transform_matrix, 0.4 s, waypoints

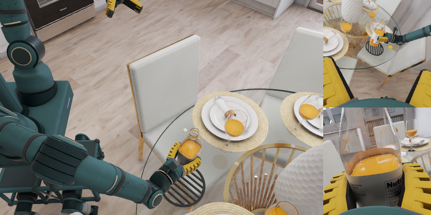R 667 -225 948, 71 70 0, 70 -71 -2, 59. L 467 191 1247, 46 -77 -43, -78 -59 22, 87. Camera 533 -663 1740, 5 64 -77, 100 -6 2
right matrix: 0.017 0.702 0.712 0.667 -0.014 -0.712 0.702 -0.225 1.000 -0.022 -0.003 0.948; gripper: 0.059
left matrix: 0.424 -0.779 0.462 0.467 -0.238 -0.588 -0.773 0.191 0.874 0.218 -0.434 1.247; gripper: 0.087

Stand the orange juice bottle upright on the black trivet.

right matrix: 0.005 0.701 0.713 0.648 -0.008 -0.713 0.701 -0.268 1.000 -0.009 0.002 0.901; gripper: 0.050
left matrix: 0.424 -0.779 0.462 0.466 -0.238 -0.588 -0.773 0.191 0.874 0.218 -0.434 1.247
